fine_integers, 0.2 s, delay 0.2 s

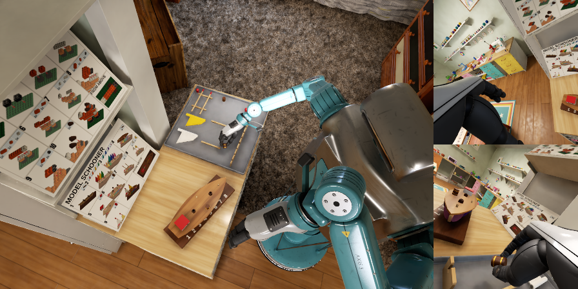R 328 -429 99, 33 21 -92, 94 4 35, 6, tips 16 32 124, 15 62 125, 7 44 67. L 448 71 670, 0 0 -100, -100 0 0, 96, tips 15 12 123, 21 -106 124, 4 -106 125. Base. Camera 568 146 1273, -15 -44 -88, -95 33 0
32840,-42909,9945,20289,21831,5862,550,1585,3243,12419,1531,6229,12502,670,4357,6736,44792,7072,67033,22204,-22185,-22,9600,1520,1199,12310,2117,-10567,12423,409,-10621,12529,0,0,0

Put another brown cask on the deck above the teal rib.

37522,-38209,11008,16913,22992,3655,0,1579,3576,12384,1546,5856,12408,658,4410,6678,44805,7071,67016,22199,-22183,-28,9600,1520,1199,12310,2117,-10567,12423,409,-10621,12529,2,-1,0
